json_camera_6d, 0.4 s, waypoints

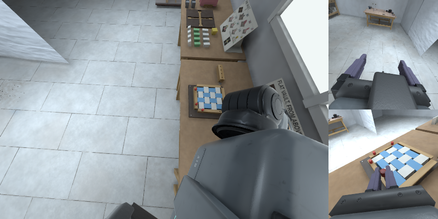R 451 -11 799, -75 -31 59, 55 -78 30, 16. L -558 332 189, -93 -1 38, 16 -91 38, 94. Base. Head -62 69. Camera 874, 0 -36 -93
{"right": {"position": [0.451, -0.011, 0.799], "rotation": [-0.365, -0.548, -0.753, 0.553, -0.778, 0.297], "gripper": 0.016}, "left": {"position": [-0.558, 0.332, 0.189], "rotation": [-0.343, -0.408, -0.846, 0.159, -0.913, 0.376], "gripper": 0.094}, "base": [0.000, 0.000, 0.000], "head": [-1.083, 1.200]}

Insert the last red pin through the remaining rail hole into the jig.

{"right": {"position": [0.451, -0.007, 0.810], "rotation": [-0.368, -0.549, -0.750, 0.555, -0.777, 0.296], "gripper": 0.000}, "left": {"position": [-0.558, 0.332, 0.190], "rotation": [-0.343, -0.408, -0.846, 0.159, -0.913, 0.376], "gripper": 0.094}, "base": [0.000, 0.000, 0.000], "head": [-1.082, 1.200]}
